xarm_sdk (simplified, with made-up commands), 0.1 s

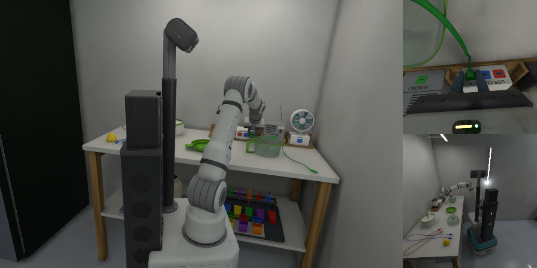R 419 586 53, 16 49 -86, -95 30 0, 27. Base. Camera -70 -689 452, 13 95 -30, 99 -12 6
arm.set_servo_cartesian([418.9, 586.2, 53.2, 179.9, 31.0, -107.8])
arm.set_gripper_position(207)
base.move(0.0, 0.0, 0.0)

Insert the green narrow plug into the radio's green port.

arm.set_servo_cartesian([419.3, 574.8, 75.5, 179.3, 30.1, -109.8])
arm.set_gripper_position(145)
base.move(0.2, 0.0, 0.0)
